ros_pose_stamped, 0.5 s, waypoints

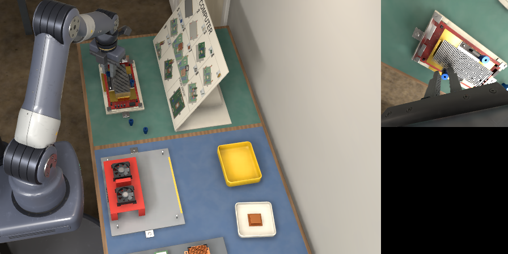R 309 424 878, 0 0 -100, 76 -65 0, 20. Base. Camera 236 -845 2269, 17 57 -80, 98 -21 6
pose: {position: {x: 0.3091, y: 0.4243, z: 0.8776}, orientation: {x: 0.908, y: 0.418, z: -0.003, w: 0.001}}
gripper: {position: 0.0199}
base: {forward: 0.0000, left: 0.0000, turn_left: 0.000}

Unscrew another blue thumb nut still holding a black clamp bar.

pose: {position: {x: 0.3097, y: 0.4237, z: 0.8781}, orientation: {x: 0.959, y: 0.283, z: 0.000, w: 0.001}}
